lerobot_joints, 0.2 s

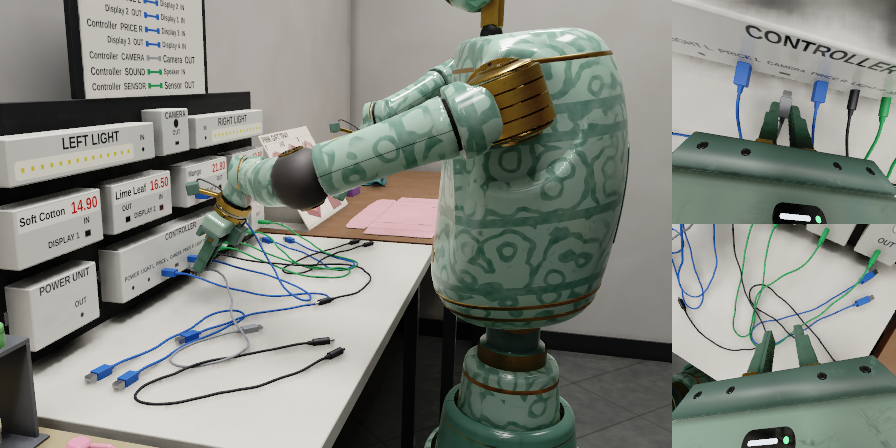R joints 33 105 -48 139 84 -42 28, 367 -343 157, 45 26 -85, 51 -86 1, 28. L joints 76 4 -86 69 66 -82 85, 603 -36 64, 50 -9 -86, -17 -99 0, 15. Torso joints 333. Base. Camera 198 1179 425, 11 -97 -22, -99 -11 0
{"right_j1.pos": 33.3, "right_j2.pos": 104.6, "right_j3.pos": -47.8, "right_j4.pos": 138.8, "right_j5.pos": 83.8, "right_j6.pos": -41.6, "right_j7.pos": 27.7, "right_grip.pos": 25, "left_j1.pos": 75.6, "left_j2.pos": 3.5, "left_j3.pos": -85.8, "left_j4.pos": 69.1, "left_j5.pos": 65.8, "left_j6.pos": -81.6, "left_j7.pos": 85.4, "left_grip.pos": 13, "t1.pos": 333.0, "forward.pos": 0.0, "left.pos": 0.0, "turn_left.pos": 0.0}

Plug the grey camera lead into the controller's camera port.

{"right_j1.pos": 33.3, "right_j2.pos": 104.6, "right_j3.pos": -47.8, "right_j4.pos": 138.8, "right_j5.pos": 83.8, "right_j6.pos": -41.6, "right_j7.pos": 27.6, "right_grip.pos": 25, "left_j1.pos": 75.9, "left_j2.pos": 3.6, "left_j3.pos": -85.5, "left_j4.pos": 68.4, "left_j5.pos": 66.1, "left_j6.pos": -81.3, "left_j7.pos": 84.3, "left_grip.pos": 0, "t1.pos": 333.0, "forward.pos": 0.2, "left.pos": 0.0, "turn_left.pos": 0.0}
